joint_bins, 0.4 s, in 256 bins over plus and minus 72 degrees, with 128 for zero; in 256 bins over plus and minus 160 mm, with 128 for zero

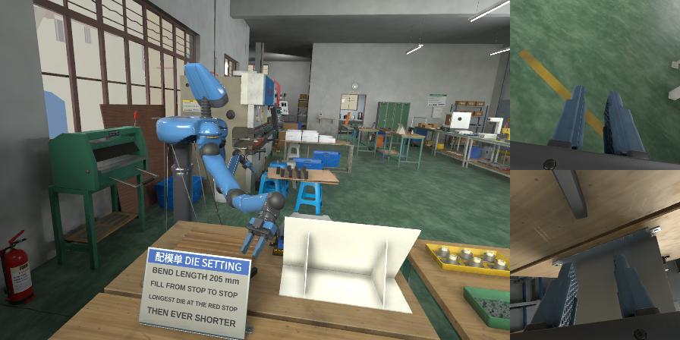R joints 58 55 57 -44 -87 60, 317 -887 973, -43 -63 -65, 81 -58 2, 40. L joints 65 6 136 29 -101 156, 355 556 935, 67 31 -68, 42 -91 0, 23. Torso joints 551. Base. Camera 300 -1816 1484, 2 97 -22, 100 -2 4

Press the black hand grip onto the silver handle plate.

128 121 124 127 135 134 109 128 128 128 128 128 128 62 128 128 128 128
